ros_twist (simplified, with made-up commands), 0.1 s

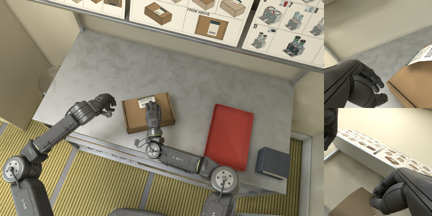R 655 7 895, 86 24 -45, 45 7 89, 0, tips 13 34 104, 18 42 104, 4 45 105, -10 43 101, -23 41 92. L 628 159 889, 3 -31 -95, -100 -9 0, 10, tips 13 -28 105, 18 -51 105, 3 -51 105, -11 -51 102, -23 -53 92. Base. Camera 256 -84 1829, 39 3 -92, 13 -99 2

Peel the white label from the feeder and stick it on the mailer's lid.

right_twist: {linear: {x: 0.001, y: 0.003, z: -0.002}, angular: {x: 0.02, y: -0.01, z: -0.03}}
right_gripper: {position: 0.000}
right_thumb: {thumb_x: 0.000, thumb_y: 0.000, thumb_z: 0.000}
right_index: {index_x: 0.000, index_y: 0.000, index_z: 0.000}
right_middle: {middle_x: 0.000, middle_y: 0.000, middle_z: 0.000}
right_ring: {ring_x: 0.000, ring_y: 0.000, ring_z: 0.000}
right_little: {little_x: 0.000, little_y: 0.000, little_z: 0.000}
left_twist: {linear: {x: 0.000, y: 0.000, z: 0.000}, angular: {x: 0.00, y: 0.00, z: 0.00}}
left_gripper: {position: 0.011}
left_thumb: {thumb_x: 0.000, thumb_y: 0.000, thumb_z: 0.000}
left_index: {index_x: 0.000, index_y: 0.000, index_z: 0.000}
left_middle: {middle_x: 0.000, middle_y: 0.000, middle_z: 0.000}
left_ring: {ring_x: 0.000, ring_y: 0.000, ring_z: 0.000}
left_little: {little_x: 0.000, little_y: 0.000, little_z: 0.000}
cmd_vel: {linear: {x: 0.000, y: 0.000}, angular: {z: 0.00}}
